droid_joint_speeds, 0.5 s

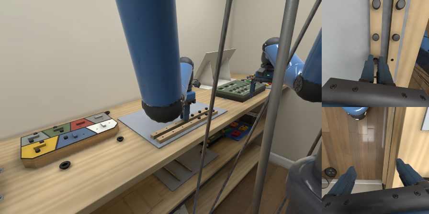R joints 20 9 103 0 -112 28, 456 -353 88, 0 0 -100, 74 67 0, 94. L joints -25 9 93 0 -103 135, 453 38 40, 0 0 -100, -94 -34 0, 12. Torso joints 778. Base. Camera -189 230 364, 92 -13 -38, -16 -98 -6

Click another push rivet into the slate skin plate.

[0.00, 0.00, 0.00, 0.00, 0.00, 0.00, 0.00, 0.18, -0.06, 0.38, 0.00, -0.31, -0.18, 1.00, 0.000, 0.000, 0.000, 0.000]
